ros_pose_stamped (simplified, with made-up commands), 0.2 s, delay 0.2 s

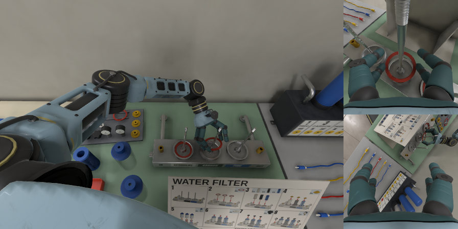R 375 -436 1254, 12 47 -88, 34 81 48, 112, tips 19 -66 131, 19 66 131, -19 66 131, -19 -66 131. L 435 -8 936, -48 -66 -58, -81 59 0, 66, tips 19 41 131, 19 -41 131, -19 -42 131, -19 41 131. Base. Head 25 54. Camera 120 29 1502, 53 25 -81, 42 -91 0
right_pose: {position: {x: 0.3749, y: -0.4359, z: 1.2539}, orientation: {x: 0.184, y: 0.951, z: 0.248, w: 0.015}}
right_gripper: {position: 0.1117}
right_thumb: {thumb_x: 0.0186, thumb_y: -0.0659, thumb_z: 0.1312}
right_index: {index_x: 0.0186, index_y: 0.0657, index_z: 0.1312}
right_middle: {middle_x: -0.0186, middle_y: 0.0657, middle_z: 0.1312}
right_ring: {ring_x: -0.0186, ring_y: -0.0657, ring_z: 0.1312}
left_pose: {position: {x: 0.4347, y: -0.0076, z: 0.9362}, orientation: {x: 0.402, y: -0.792, z: 0.208, w: 0.409}}
left_gripper: {position: 0.0657}
left_thumb: {thumb_x: 0.0186, thumb_y: 0.0411, thumb_z: 0.1309}
left_index: {index_x: 0.0186, index_y: -0.0408, index_z: 0.1312}
left_middle: {middle_x: -0.0186, middle_y: -0.0418, middle_z: 0.1312}
left_ring: {ring_x: -0.0186, ring_y: 0.0415, ring_z: 0.1312}
base: {forward: 0.0000, left: 0.0000, turn_left: 0.000}
head: {pan: 0.434, tilt: 0.946}

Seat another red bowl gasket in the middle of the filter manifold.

right_pose: {position: {x: 0.3749, y: -0.4357, z: 1.2541}, orientation: {x: 0.183, y: 0.951, z: 0.248, w: 0.015}}
left_pose: {position: {x: 0.4348, y: -0.0075, z: 0.8956}, orientation: {x: 0.404, y: -0.793, z: 0.208, w: 0.406}}
left_gripper: {position: 0.0655}
left_index: {index_x: 0.0186, index_y: -0.0405, index_z: 0.1312}
left_middle: {middle_x: -0.0186, middle_y: -0.0262, middle_z: 0.1302}
left_ring: {ring_x: -0.0186, ring_y: 0.0255, ring_z: 0.1292}
base: {forward: 0.0001, left: 0.0000, turn_left: 0.000}
